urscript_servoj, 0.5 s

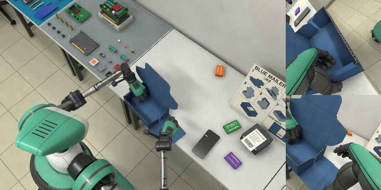R joints 42 76 -40 124 65 -42 40, 495 -192 135, 10 36 -93, 96 21 19, 96, tips 15 -12 123, 21 105 124, 4 106 125, -13 107 121, -28 104 103. L joints 55 13 -28 66 57 -96 -69, 568 105 22, 1 14 -99, 7 99 14, 49, tips 15 -17 124, 21 -82 125, 4 -79 125, -13 -78 122, -27 -79 110. Torso joints 228. Base. Camera 21 -651 1699, 30 38 -87, 69 -72 -7
servoj([0.7384, 1.3213, -0.7003, 2.1691, 1.1410, -0.7397, 0.7046]) # right
rq_move(0) # right
set_thumb([0.015, -0.012, 0.123]) # right
set_index([0.021, 0.105, 0.124]) # right
set_middle([0.004, 0.106, 0.125]) # right
set_ring([-0.013, 0.107, 0.121]) # right
set_little([-0.028, 0.104, 0.103]) # right
servoj([0.9635, 0.2266, -0.4809, 1.1581, 0.9969, -1.6747, -1.2059]) # left
rq_move(125) # left
set_thumb([0.015, -0.017, 0.124]) # left
set_index([0.021, -0.082, 0.125]) # left
set_middle([0.004, -0.079, 0.125]) # left
set_ring([-0.013, -0.078, 0.122]) # left
set_little([-0.027, -0.079, 0.110]) # left
set_torso([0.228])
set_base([0.000, 0.000, 0.0000])

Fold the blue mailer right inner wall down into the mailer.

servoj([0.7421, 1.3119, -0.7016, 2.1636, 1.1390, -0.7459, 0.7026]) # right
set_thumb([0.015, -0.011, 0.123]) # right
set_index([0.021, 0.106, 0.124]) # right
set_ring([-0.012, 0.106, 0.122]) # right
set_little([-0.028, 0.104, 0.102]) # right
servoj([0.9581, 0.2253, -0.5009, 1.1494, 0.9724, -1.6604, -1.2092]) # left
rq_move(114) # left
set_thumb([0.015, -0.013, 0.124]) # left
set_index([0.021, -0.081, 0.125]) # left
set_middle([0.004, -0.081, 0.125]) # left
set_ring([-0.013, -0.077, 0.122]) # left
set_base([0.000, 0.000, 0.0001])
